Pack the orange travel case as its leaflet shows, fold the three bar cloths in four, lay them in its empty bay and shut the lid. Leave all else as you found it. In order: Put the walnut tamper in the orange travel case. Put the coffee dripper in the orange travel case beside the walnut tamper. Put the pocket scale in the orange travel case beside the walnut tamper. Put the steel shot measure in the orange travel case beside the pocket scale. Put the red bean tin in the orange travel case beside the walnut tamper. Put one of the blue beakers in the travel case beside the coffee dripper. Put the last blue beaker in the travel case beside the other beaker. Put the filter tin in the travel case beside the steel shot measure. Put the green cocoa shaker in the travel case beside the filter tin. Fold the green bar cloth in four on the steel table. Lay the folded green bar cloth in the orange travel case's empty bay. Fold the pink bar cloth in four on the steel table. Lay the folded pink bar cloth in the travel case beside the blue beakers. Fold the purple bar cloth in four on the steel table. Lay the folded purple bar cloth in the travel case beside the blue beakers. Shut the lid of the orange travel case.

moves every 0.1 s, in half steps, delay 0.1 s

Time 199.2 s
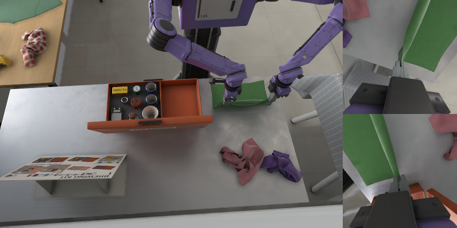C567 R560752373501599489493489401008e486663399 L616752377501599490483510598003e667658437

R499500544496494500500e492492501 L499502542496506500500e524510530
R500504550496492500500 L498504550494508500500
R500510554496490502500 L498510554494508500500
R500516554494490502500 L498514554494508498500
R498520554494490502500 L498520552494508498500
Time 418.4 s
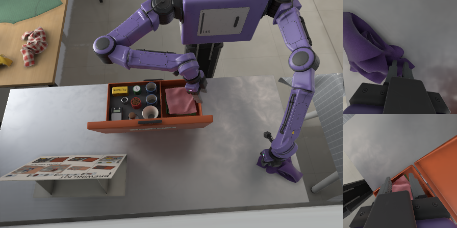C567 R529732370536592485461500408048e430689403 L605777303501599490400501494013e623685381

L504508502500500502495
L506508502
L506508500500500502497
L506508500
L506508500502500500500
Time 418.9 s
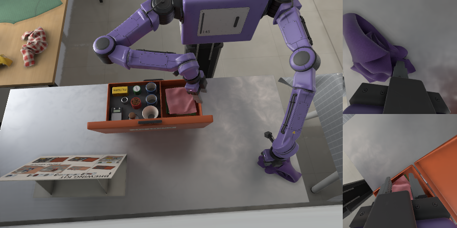C567 R529732370536592485461500408048e430689403 L606777303501599489400500494000e624685381

hold
hold
hold
hold
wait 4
L502496502502504500507
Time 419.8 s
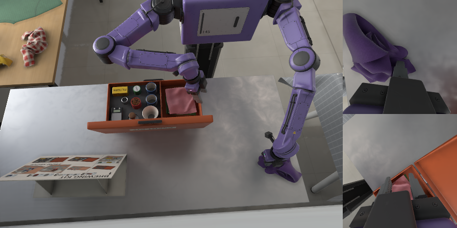C567 R529732370536592485461500408048e430689403 L606777303501599490400500494000e624685381

L502488504502508500509
L501474508502514500500
L499460510502518500503
L499448514502526500500
L501444518504532500504
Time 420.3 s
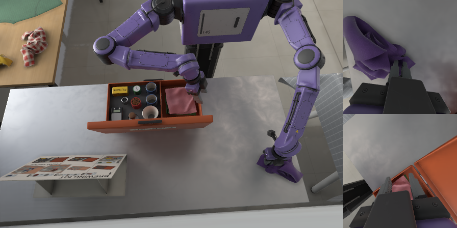C567 R529732370536592485461500408048e430689403 L607772305500600491400500503011e627679382

L504450520504538500500
L508460523504540498505
L512472523504544498500
L514478525502546498504
L514484527504548498500
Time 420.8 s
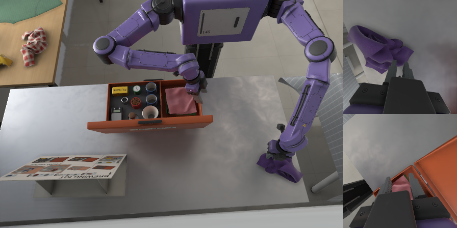C567 R529732370536592485461500408048e430689403 L608764309498600494405500532024e634672384

L514486527502548498500e539492515
L516488527504546498500e535498513
L516490523502546500500
L518494521502546498500
L519496517502548498503
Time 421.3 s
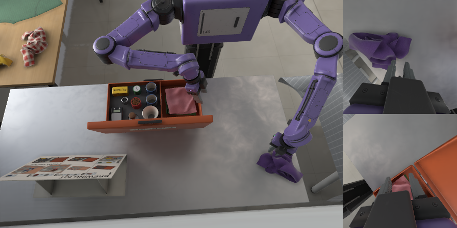C567 R529732370536592485461500408048e430689403 L611761314497600496421500561024e641671387

L521500514502548498500
L523502510500548498500
L526508506500548498500
L526510504500548496500
L524510502500548496500
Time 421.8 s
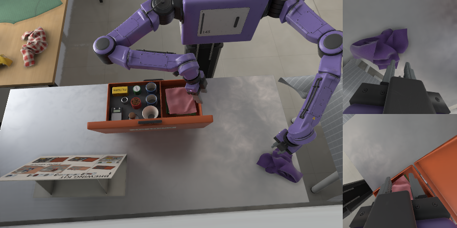C567 R529732370536592485461500408048e430689403 L616762316498600498447501585027e644672389

L524510502498546496500
L526510502498546498500
L526512502498546498500e516518505
L526516502500544498500e514520507
L524522500500540498500e510524505
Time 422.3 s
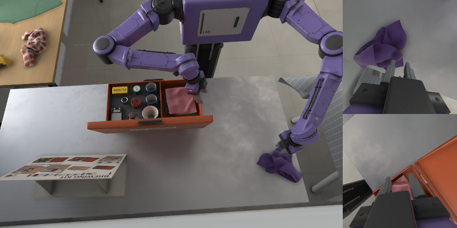C567 R529732370536592485461500408048e430689403 L621764317499600498477502597027e647674390

L522524500500534498500
L516524499500526498500
L512522499498518498500
L510520499
L504514498500506500500
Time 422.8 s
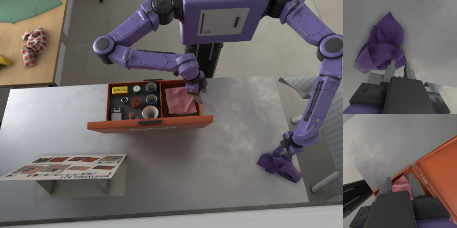C567 R529732370536592485461500408048e430689403 L624769317500600498495502600027e647678390

L502508498500502500500
hold
L500500500
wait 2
L502502502500502500500
L504506502500508500500
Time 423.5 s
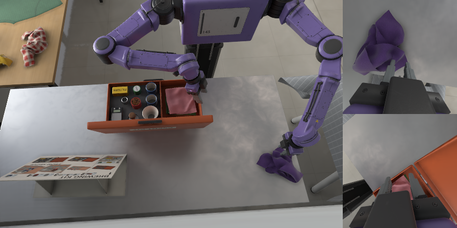C567 R529732370536592485461500408048e430689403 L625770317500600498496502600027e647679390

L504510502498512500500
L504512502498514500500
L504514504498512500500
L506514504500512500500
L504514504500510500500
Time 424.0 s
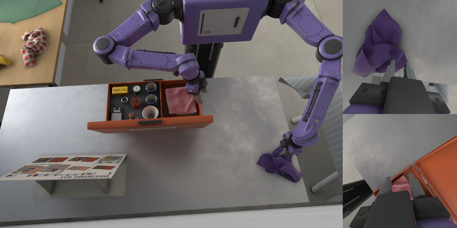C567 R529732370536592485461500408048e430689403 L625772317500600497504503600027e648680390

L504514502
L502514500498504500500
L502514500
L500516500500502500500
L500514500
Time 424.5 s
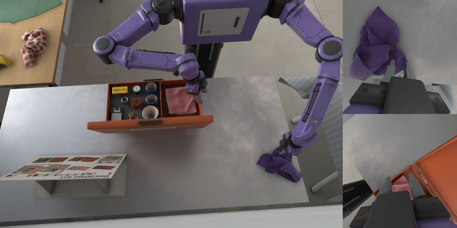C567 R529732370536592485461500408048e430689403 L626775317500600497508503600027e648681390

L500510500
hold
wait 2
L500502500
L500504500
L500508500
